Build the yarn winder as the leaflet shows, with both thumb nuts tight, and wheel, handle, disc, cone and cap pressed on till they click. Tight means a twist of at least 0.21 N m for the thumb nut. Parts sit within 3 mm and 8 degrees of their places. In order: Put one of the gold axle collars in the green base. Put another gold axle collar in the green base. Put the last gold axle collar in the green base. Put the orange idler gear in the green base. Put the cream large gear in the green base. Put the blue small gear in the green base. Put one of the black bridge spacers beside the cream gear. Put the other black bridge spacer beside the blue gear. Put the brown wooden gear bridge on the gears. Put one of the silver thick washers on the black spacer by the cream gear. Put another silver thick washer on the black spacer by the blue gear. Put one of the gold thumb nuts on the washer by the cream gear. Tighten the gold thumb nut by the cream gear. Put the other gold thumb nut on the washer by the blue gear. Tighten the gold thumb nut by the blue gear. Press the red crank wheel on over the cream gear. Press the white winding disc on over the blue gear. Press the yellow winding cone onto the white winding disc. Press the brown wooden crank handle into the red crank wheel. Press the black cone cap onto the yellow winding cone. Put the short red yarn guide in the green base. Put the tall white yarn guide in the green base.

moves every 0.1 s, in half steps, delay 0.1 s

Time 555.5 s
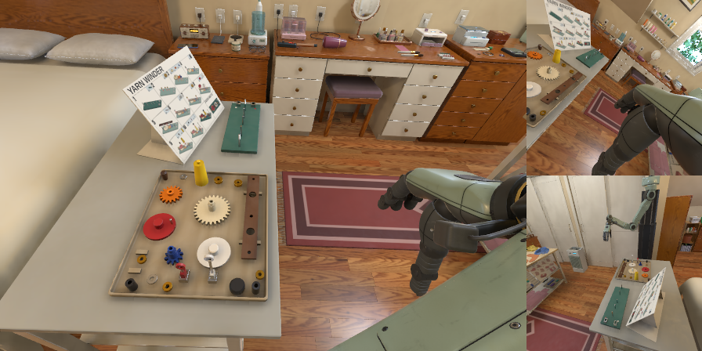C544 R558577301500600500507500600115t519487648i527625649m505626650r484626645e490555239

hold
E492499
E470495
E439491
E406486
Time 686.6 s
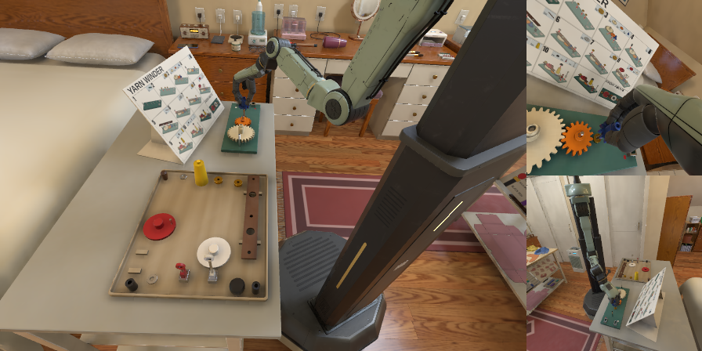C544 R490629496498600501414498551012t519542648i531572649m508573650r487552568e566584413

R500508500
R501510498
R501508498
R500506500
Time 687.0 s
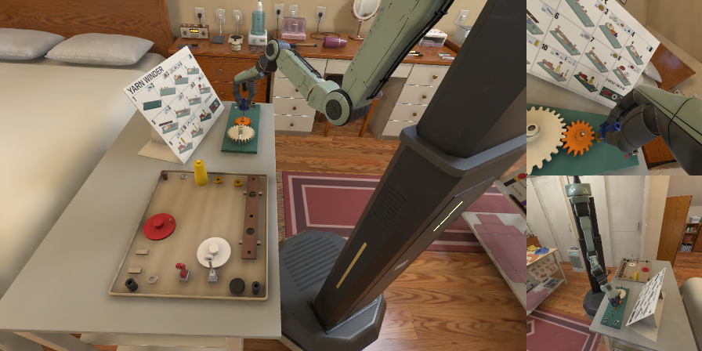C544 R490631496498600501414498551012t519542648i531572649m508573650r487552568e566584412

hold
hold
hold
R500510500
R500524500
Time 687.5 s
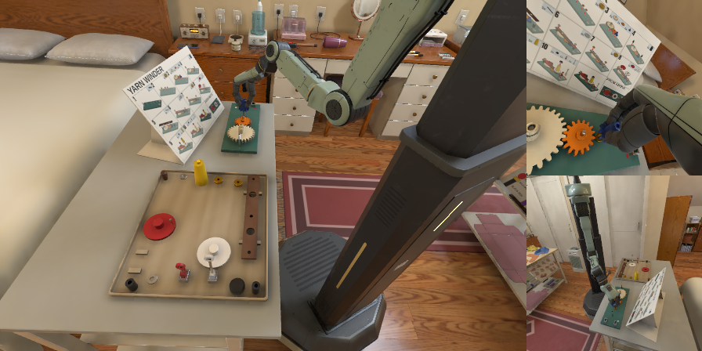C544 R490631496498600501414498551012t519542648i531572649m508573650r487552568e566584412

R500532500t501510498m499494498
R500532500
R500528500
R500520500502502501500
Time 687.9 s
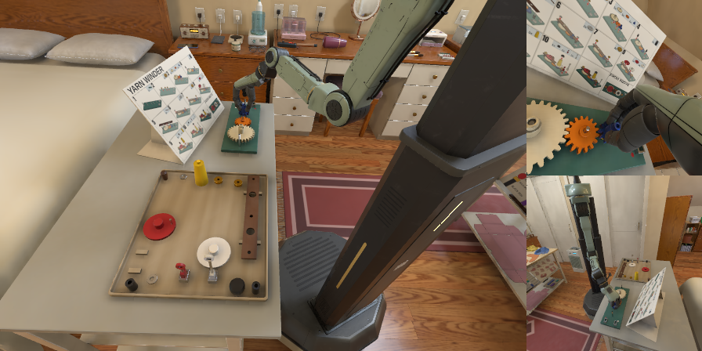C544 R490637496498600501414498551011t519542649i531572649m508573650r487552568e566584412

R500510500
hold
R500502500t501511496i499495498
Rt501513495i499494498m500493497
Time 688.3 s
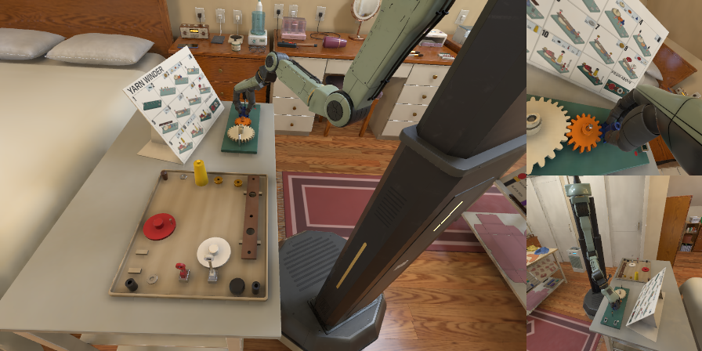C544 R490640496498600502415497552011t520542649i531572649m508573650r487552568e566584411

Rt501510497i499495499m500495498
Rt500503500i500498500m500498500
Rt500499501i500501500m500501500
hold
Rt500499500i500501500m500501500
Ri500501500m500501500
Rt500497499i500504500m500504500
Rt500491499i500508500m500508500r500498503
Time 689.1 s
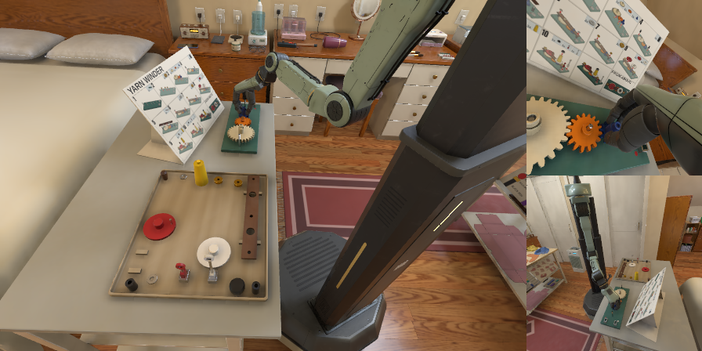C544 R490640496498600502415497552015t520540649i531574650m508575650r487552568e566584411

Rt500489500i500511500m500511500r500497507
Rt500492500i500507500m500506500r500497508
Ri500502500m500501500r500498507
Rr500499505
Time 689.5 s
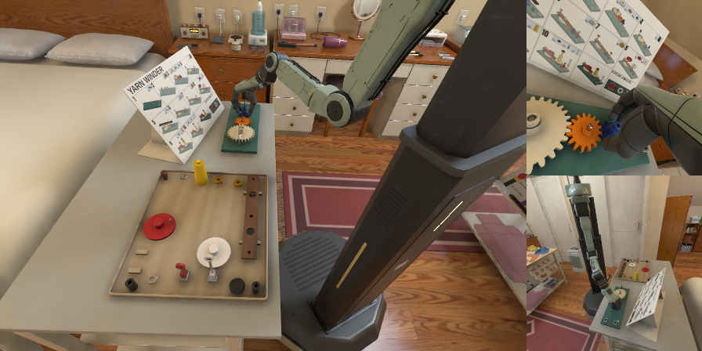C544 R490640496498600502415497552035t520530649i531584650m508584650r487549575e566584411

R500498500
R500486500r500500502
R500474500m501500500
R500464500
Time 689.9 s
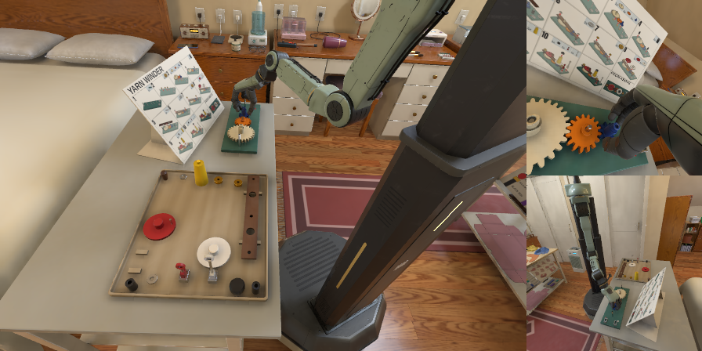C544 R490638496498600502415497552034t519529649i531583650m508583650r487548579e567584411

R500462500
R500476500
hold
hold
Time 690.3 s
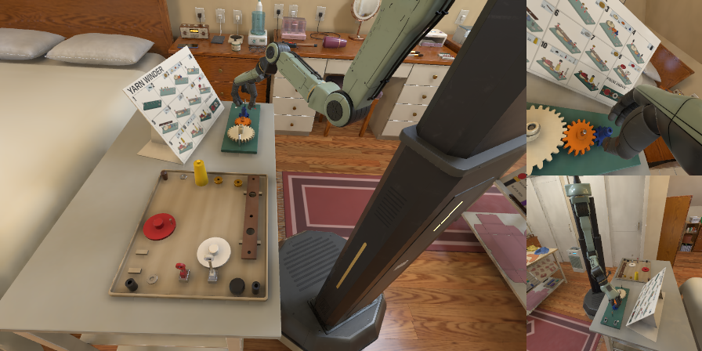C544 R490632496498600502415497552034t519529649i531583650m509583650r487548579e566584411

hold
Rt500499500i500502501m500499500
Rt500490502i498512503m499490493
Rt500475502i496525502m498474473
Rt500466500i492531499m499472455
Rt500468497i494528497m500484454
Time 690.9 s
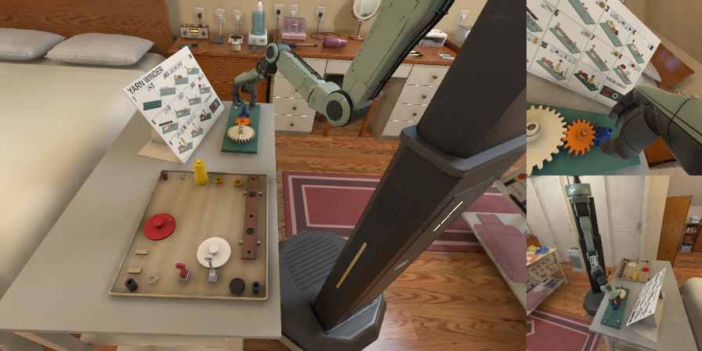C544 R490632496498600502415497552044t519519651i529595653m507570640r487548579e566584412

Ri493518496m501497470
Rm501498488
Rt500497499i497502499m501499493
hold
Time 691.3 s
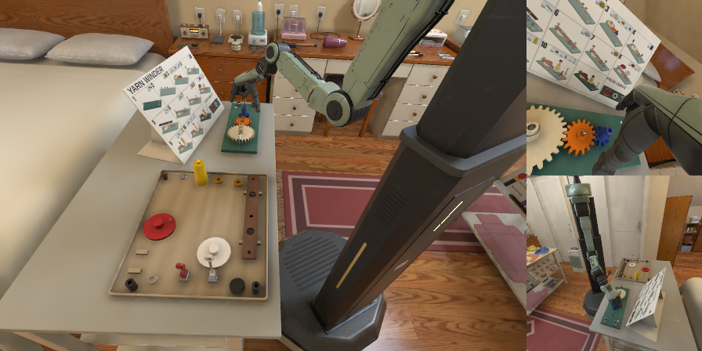C544 R490632496498600502415497552080t519488648i521621650m507554594r487548579e566584412

Rt500504501i499500500
R498494490t500508501i500494501
R492484478499498502500t500511501i500490501
R486482457t500511500i500489500
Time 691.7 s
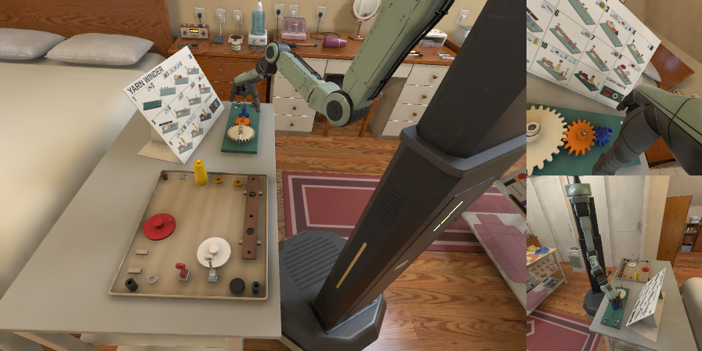C544 R490631495498600502415497552077t519491648i519621650m508553589r487548579e566584411

R482484441498496499500t500511500i500490500
R476488423t500511500i500490500
R472490412500496500500t500511500i500490500
R471494403500494500500t500511500i500489500
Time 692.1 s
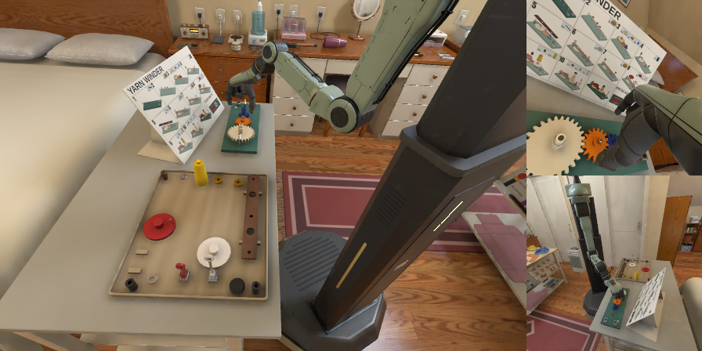C544 R486628482498600501413498550056t519505649i520607650m508553589r487548579e569585405

R469494402498494499500t500511500i500489500
R469496402498494499500t500510500i500489500
R470498405499494502500t500509500i500489500
R471500403499494502500t500509500i500489500
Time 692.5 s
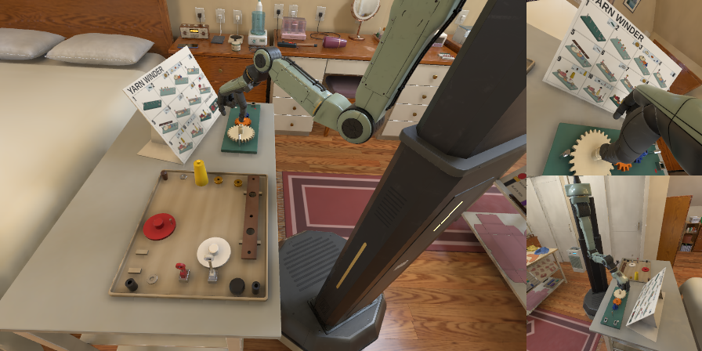C544 R479626461499600502411498546035t519519649i520593650m508553589r487548579e573587396

R469500402497494500500t500509500i500495500
R469500402497494500500t500503500i500495500
R469500402t500503500i500497500
R469500402498496499500t500499500i500498500
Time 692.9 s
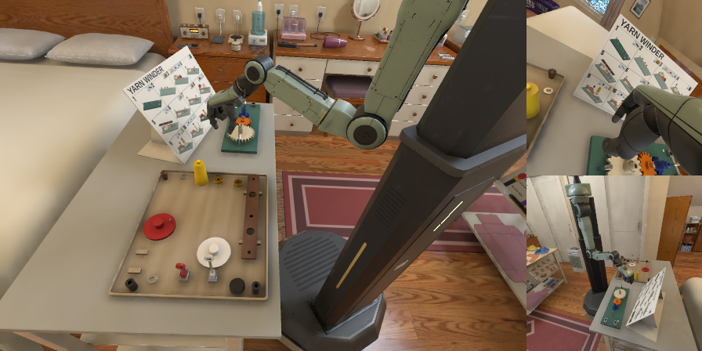C544 R472626439498600501410498543021t519528649i520584650m508553589r487548579e578587392

R470502405498494499500t501505499i501494499m500500499r500500499
R468502404497494500500t500502500i500499500m499500500r500500501
R469502402497494500500t500503499i500497499r500500501
R469502402499494502500t500498500i500502500m500500501
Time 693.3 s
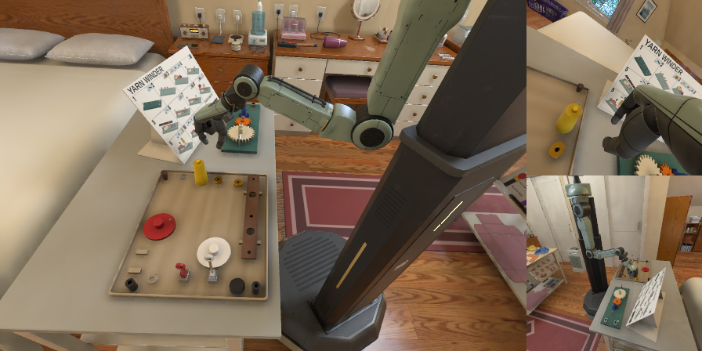C544 R466627417499600501408499540016t520531648i520579650m508553589r487548579e578587391

R471502403499494502500t500500501
R471502403497494500500t500500501
R469504402497494500500
R467504402498494499500
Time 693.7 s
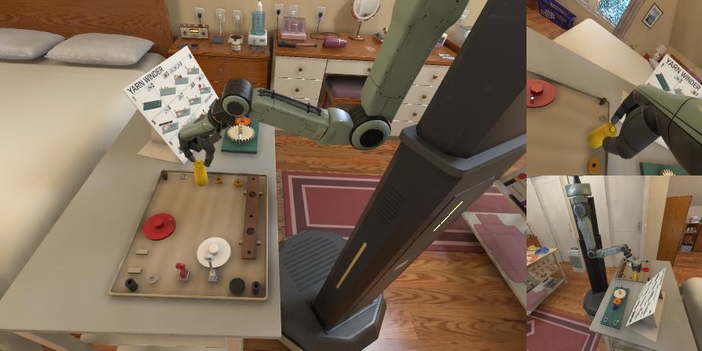C544 R459627395499600501407498536018t520530649i521581650m508553590r487548580e574587391

R469504402498494499500
R471504403497494500500
R471504403497494500500
R471504403498494499500
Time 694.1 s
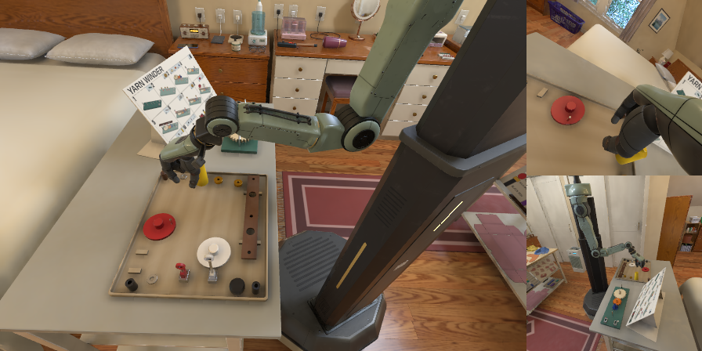C544 R452628373499600501405499532017t520531649i521581650m508553590r487548580e565586387

R468506404498494499500
R468506404
R469506402499496502500
R472506402499494502500
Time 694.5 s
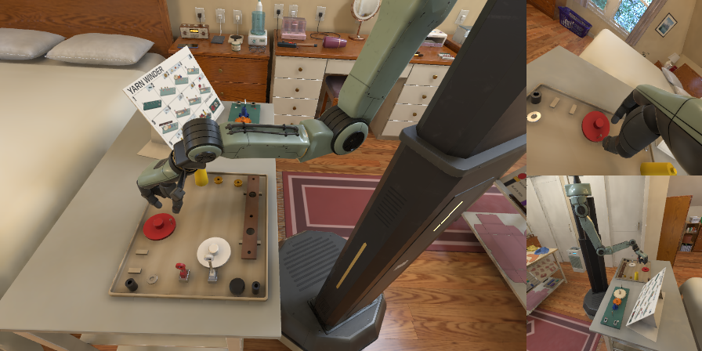C544 R445630352500600501404500529017t520531649i521581650m508553590r487548580e554583380

R471506403500494500500
R470508405497494500500
R470510408497494500500
R475510417
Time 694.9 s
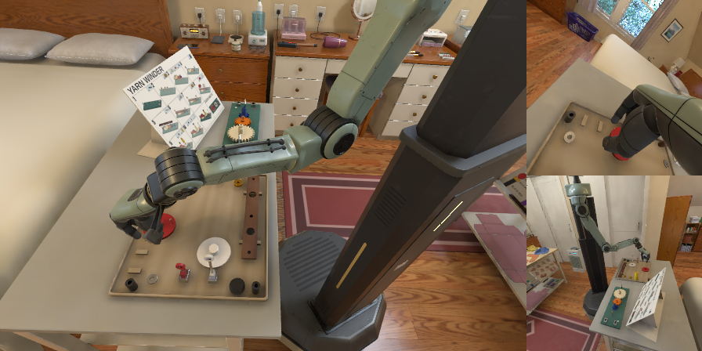C544 R438631330500600501403500524017t520531649i521581650m508553590r487548580e543578370

R479508431499496502500
R484510448499496502500
R488510464
R494508482
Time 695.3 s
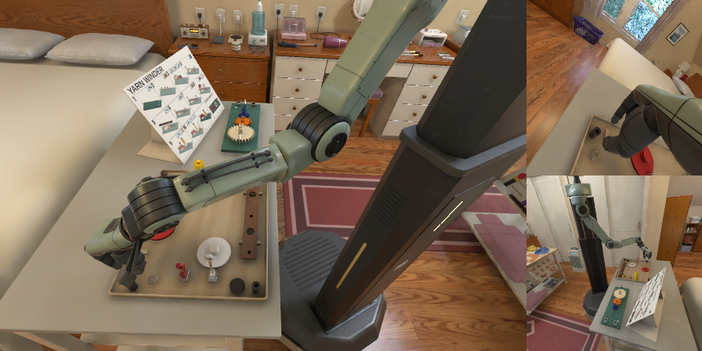C544 R433634314500600501402500522017t520531649i521581650m508553590r487548580e535571360

R499504494
hold
hold
R500512500
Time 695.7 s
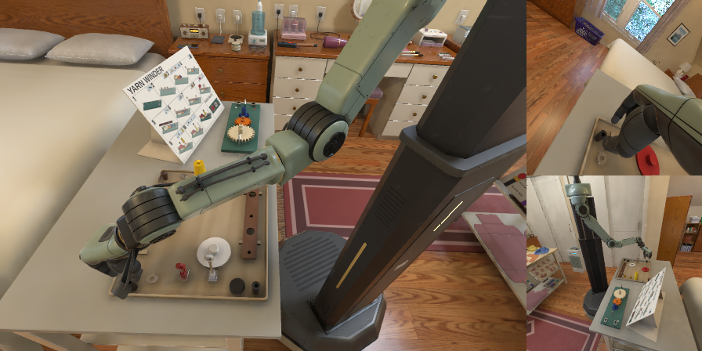C544 R433635312500600500402500521017t520531649i521581650m508553590r487548580e534570359

R499526502
R499536502
R502538501
R502532501
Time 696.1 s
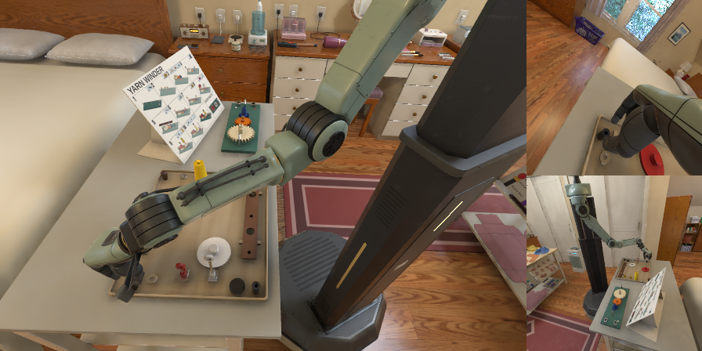C544 R432640312500600500402500521017t520531649i521581650m508553590r487548580e533570358

R502524501500498500500
R500512500
hold
hold
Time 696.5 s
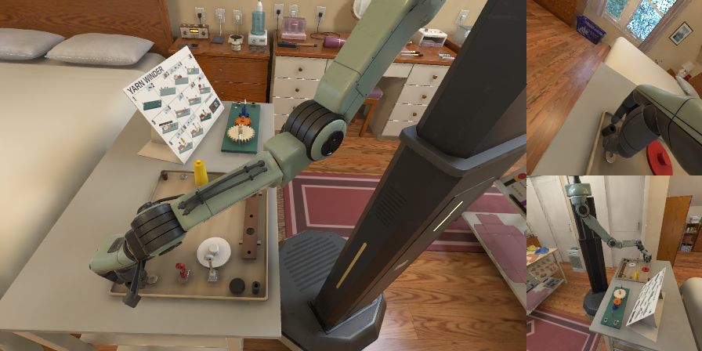C544 R433646312500600500402500521017t520531649i521581650m508553590r487548580e532569358

Rt500503500
Rt500506500i500497501
Rt500506500
Rt500506499i500496500
Rt500505500i501494500
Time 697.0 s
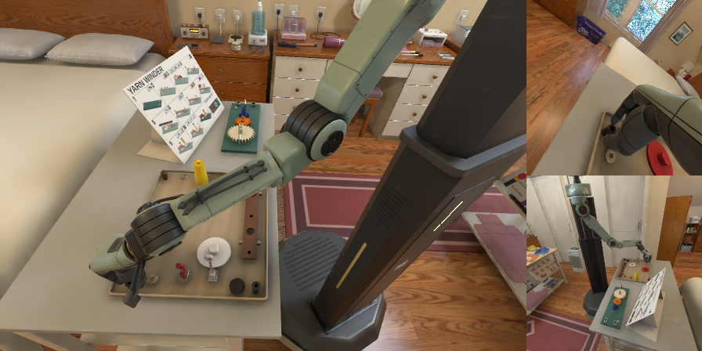C544 R433645312500600500402500521011t520536649i521579651m508553590r487548580e532569358

Rt500505500i501493500
hold
Rt500502499i500497499
Rt500507497i500493497m500500498r500501498
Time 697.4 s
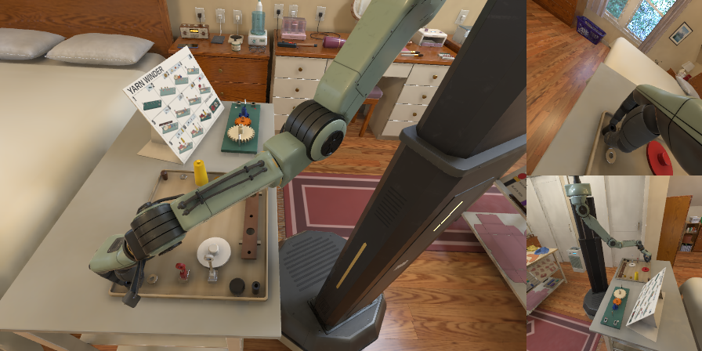C544 R432645312500600500402500521005t520540649i521575651m508553590r487548580e532569358

Rt501512496i502488496m500499496r500500496
Rt501513496i502488496
R500494500i502488496m500500496r500500496
R500486500m500500496r500500497
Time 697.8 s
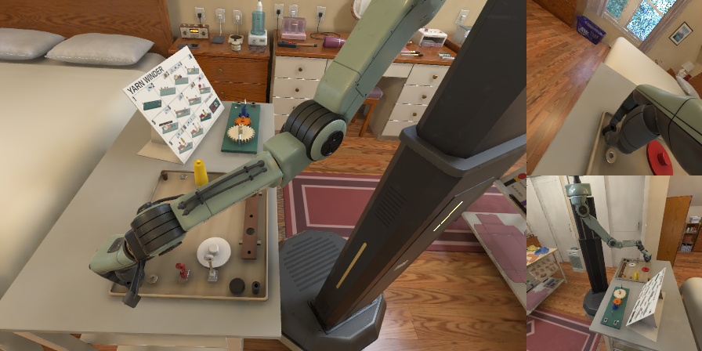C544 R433645312500600500402500521003t520541648i521573650m508552586r487548577e532569358

R502478501m500500496r500500497
R502472501m500500496r500500497
R500472500
R500474500m500500496r500501497
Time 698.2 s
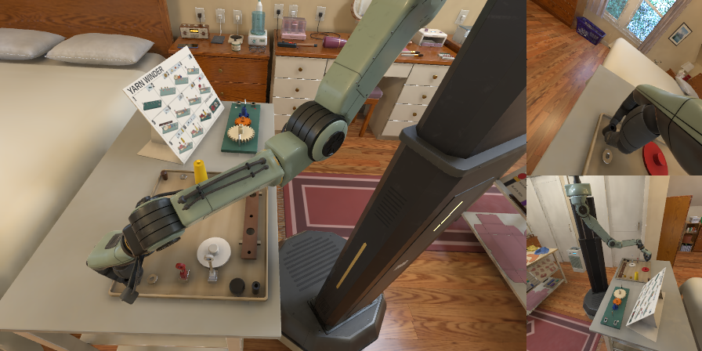C544 R433640312500600500402500521003t520541648i521573650m508552581r487549572e533570359

R500484500
Rm500500497r500501497
hold
Rm500501498r500501498
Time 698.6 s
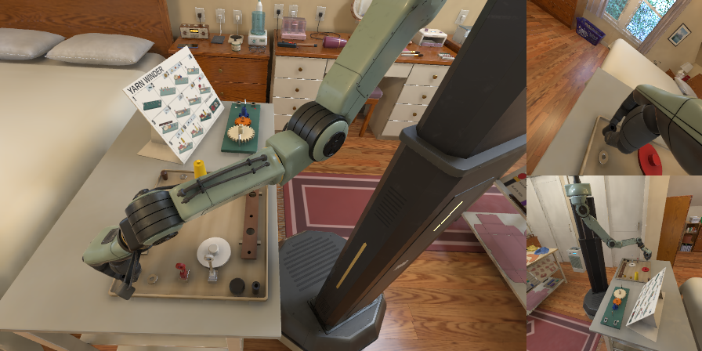C544 R433638312500600500402500521003t520541648i521573650m508553578r487550569e534570359

R502498501
R507496516m500501499r500502499
R514492533
R522490552500498500500
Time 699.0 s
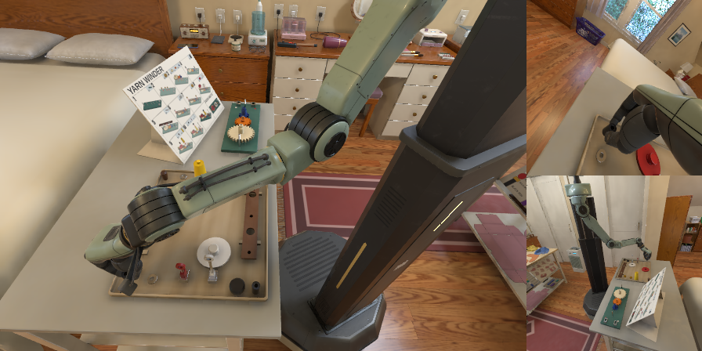C544 R434637314500600500402500521004t520541648i521573650m508554576r487551568e535571360

R526486566
R533484579500498500500
R535482589500496500500
R537484593500496500500
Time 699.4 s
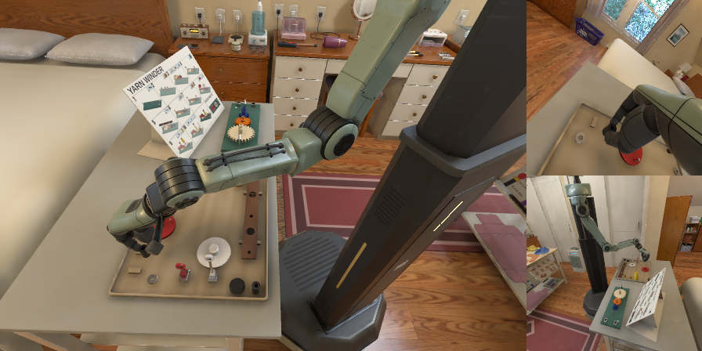C544 R440633329499600500402499519004t520541648i521573650m508554576r487552567e544578370

R539482594500496500500
R539482594
R538484596501498498500
R539484594501496498500
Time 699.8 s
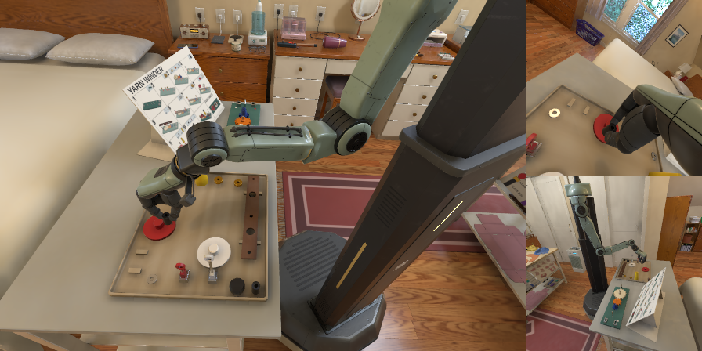C544 R449629350499600499401499516004t520541648i521573650m508554576r487552567e557584381

R539484594
R539486594502498501500
R539486594502496501500
R539486594
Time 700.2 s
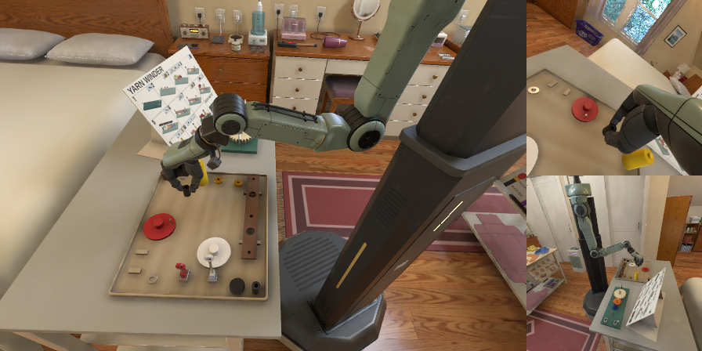C544 R457626371498600499401499513004t520541648i521573650m508554576r487552567e570587389

R538486596501496498500
R539486594
R539486594500498500500
R539488594502496501500
